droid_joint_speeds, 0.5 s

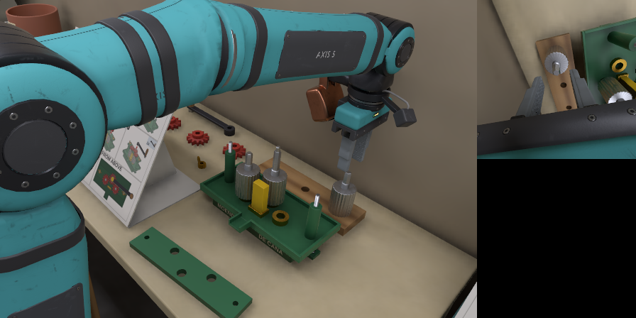R joints -5 1 100 0 79 -91, 662 58 148, 0 1 -100, -99 -12 0, 40. Base. Camera 88 -318 591, 51 64 -57, 80 -60 4

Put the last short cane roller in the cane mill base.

[0.00, 0.00, 0.01, 0.01, -0.01, -0.01, 0.64, 0.000, 0.000, 0.000]
